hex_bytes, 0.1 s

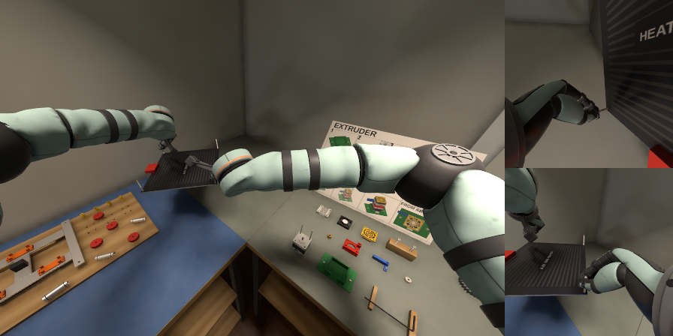R -117 299 385, -60 75 27, 28 -12 95, 0, tips 12 34 105, 19 42 105, 4 43 104. L -347 300 566, -68 72 15, -22 0 -98, 0, tips 14 -34 105, 18 -43 106, 4 -42 104. Base. Head 5 25. Camera 512, -1 58 81, 100 1 0

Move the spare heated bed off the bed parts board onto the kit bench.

7AD7F481A8198047E4FFF80C7FD7F97FD7ED7F58008008008388418257E78017E6FFF800800800800800800800800800800800800800800
